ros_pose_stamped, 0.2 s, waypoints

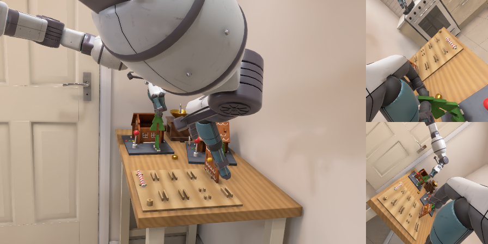R 635 -260 259, 33 34 -88, -12 94 32, 119, tips 21 -14 152, 30 130 154, 6 130 155. L 697 515 162, 21 -6 -98, -4 100 -7, 0, tips 24 -45 133, 28 -68 135, 9 -55 79. Base. Camera 371 -930 480, 28 93 -22, 96 -27 6
right_pose: {position: {x: 0.6353, y: -0.2601, z: 0.2591}, orientation: {x: -0.029, y: 0.969, z: 0.170, w: 0.174}}
right_gripper: {position: 0.1190}
right_thumb: {thumb_x: 0.0213, thumb_y: -0.0136, thumb_z: 0.1519}
right_index: {index_x: 0.0299, index_y: 0.1296, index_z: 0.1536}
right_middle: {middle_x: 0.0058, middle_y: 0.1303, middle_z: 0.1545}
left_pose: {position: {x: 0.6965, y: 0.5146, z: 0.1624}, orientation: {x: -0.022, y: 0.994, z: -0.031, w: 0.107}}
left_gripper: {position: 0.0000}
left_thumb: {thumb_x: 0.0240, thumb_y: -0.0446, thumb_z: 0.1329}
left_index: {index_x: 0.0276, index_y: -0.0678, index_z: 0.1352}
left_middle: {middle_x: 0.0090, middle_y: -0.0548, middle_z: 0.0792}
base: {forward: 0.0000, left: 0.0000, turn_left: 0.000}

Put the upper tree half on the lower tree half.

right_pose: {position: {x: 0.6347, y: -0.2606, z: 0.2597}, orientation: {x: -0.029, y: 0.969, z: 0.170, w: 0.174}}
right_thumb: {thumb_x: 0.0212, thumb_y: -0.0135, thumb_z: 0.1519}
right_index: {index_x: 0.0300, index_y: 0.1295, index_z: 0.1536}
right_middle: {middle_x: 0.0057, middle_y: 0.1302, middle_z: 0.1545}
left_pose: {position: {x: 0.6979, y: 0.5222, z: 0.1550}, orientation: {x: -0.004, y: 0.994, z: -0.025, w: 0.104}}
left_thumb: {thumb_x: 0.0249, thumb_y: -0.0488, thumb_z: 0.1310}
left_index: {index_x: 0.0282, index_y: -0.0644, index_z: 0.1331}
left_middle: {middle_x: 0.0090, middle_y: -0.0549, middle_z: 0.0791}
base: {forward: -0.0001, left: 0.0002, turn_left: 0.001}
